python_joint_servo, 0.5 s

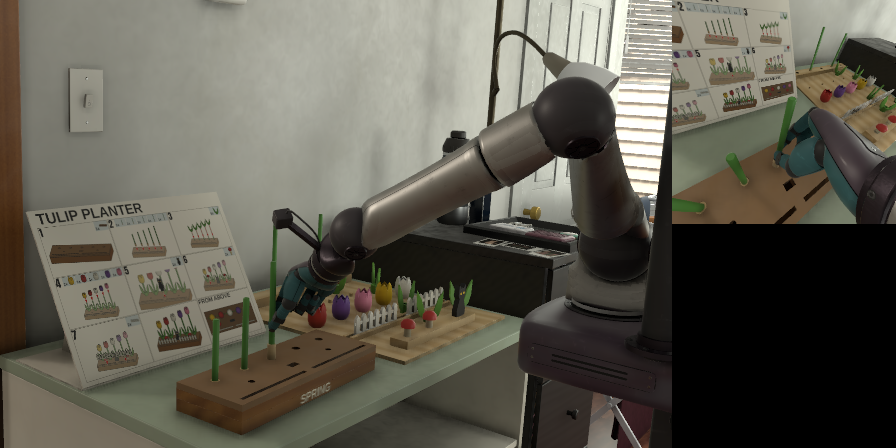R joints -94 55 -62 106 9 21 104, 496 310 108, 36 30 -88, 68 -73 2, 0, tips 16 37 123, 16 56 126, 7 45 63, -10 42 56, -22 42 51. Torso joints 613. Base. Camera -331 1245 495, 60 -78 -17, -79 -61 5
arm.servo_j([-1.642, 0.964, -1.078, 1.851, 0.150, 0.364, 1.823])
arm.gripper.move(0.000)
arm.move_thumb(0.016, 0.037, 0.123)
arm.move_index(0.016, 0.056, 0.126)
arm.move_middle(0.007, 0.045, 0.063)
arm.move_ring(-0.010, 0.042, 0.056)
arm.move_little(-0.022, 0.042, 0.051)
torso.move(0.613)
base.move(0.000, 0.000, 0.000)

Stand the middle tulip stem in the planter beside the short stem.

arm.servo_j([-1.642, 0.966, -1.077, 1.850, 0.153, 0.364, 1.822])
arm.move_thumb(0.018, 0.047, 0.120)
arm.move_index(0.019, 0.042, 0.121)
arm.move_ring(-0.010, 0.043, 0.056)
